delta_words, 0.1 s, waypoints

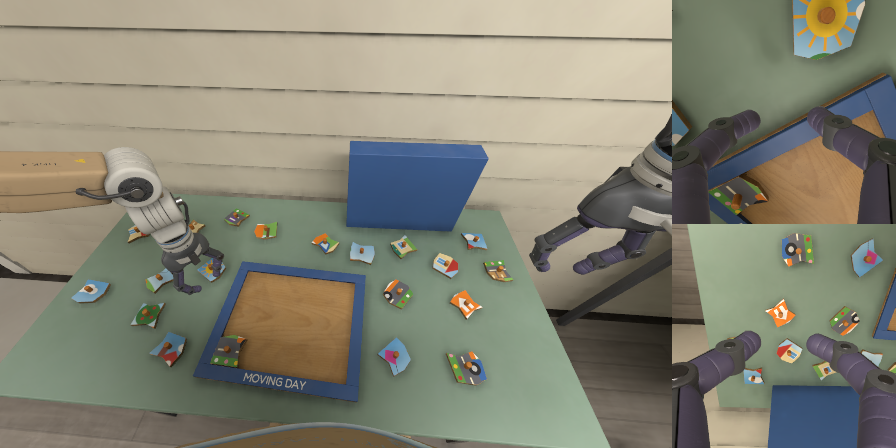R 313 307 197, 0 100 0, -100 0 8, 33, tips 0 -25 146, 0 25 146. L -310 561 318, 1 100 -1, 61 0 80, 34, tips 0 26 146, 0 -25 146. Base. Head 5 48. Camera 633, 0 75 66, 100 0 0

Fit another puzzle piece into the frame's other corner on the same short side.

R right 1 tipnear 1 open 1t500500500i500501500 L left 36 away 71 ccw 25 open 1t500501500i500499501 B500500500
